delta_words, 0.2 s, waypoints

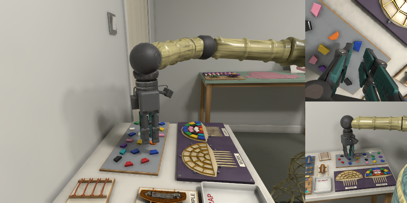R -21 264 515, 0 100 0, 21 0 -98, 23. Camera 338, -1 29 96, 100 4 0

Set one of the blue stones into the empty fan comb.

R left 2 down 23 tipaway 0
